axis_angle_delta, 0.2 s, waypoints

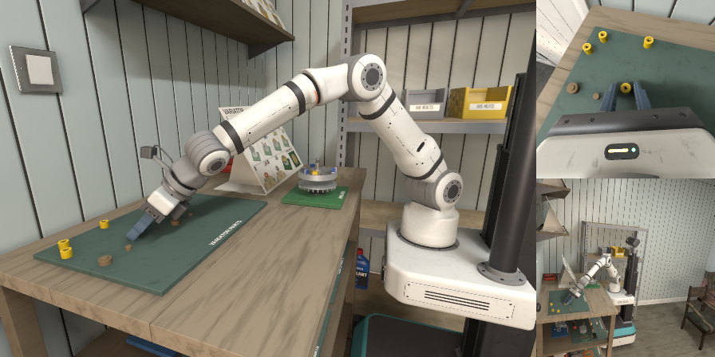R 662 488 866, 65 27 -71, 38 -92 0, 30. Base. Camera 200 888 1117, 37 -89 -26, -93 -38 -2

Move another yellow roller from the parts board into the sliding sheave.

position: 0.0 0.0 -0.2; rotation: -0.16 0.99 -0.05 0.2; gripper: 1.5
base: 0.0 0.0 0.0
